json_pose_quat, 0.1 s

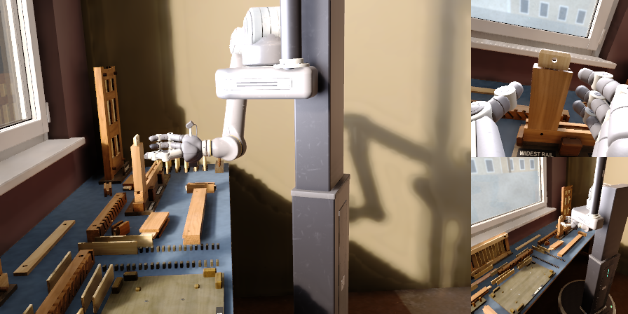R 514 -53 216, 92 39 -1, 39 -91 10, 86, tips 0 -55 176, 30 53 178, 0 54 178, -30 53 178. Base. Camera -411 1313 529, 40 -89 -21, -92 -40 -4
{"arm": {"position": [0.514, -0.053, 0.216], "rotation": [0.106, -0.688, -0.179, -0.696], "gripper": 0.086, "thumb": [0.000, -0.055, 0.176], "index": [0.030, 0.053, 0.178], "middle": [0.000, 0.054, 0.178], "ring": [-0.030, 0.053, 0.178]}, "base": [0.000, 0.000, 0.000]}

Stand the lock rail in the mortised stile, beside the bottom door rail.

{"arm": {"position": [0.513, -0.054, 0.216], "rotation": [0.106, -0.687, -0.179, -0.696], "thumb": [0.000, -0.056, 0.176], "middle": [0.000, 0.053, 0.178], "ring": [-0.030, 0.054, 0.178]}}
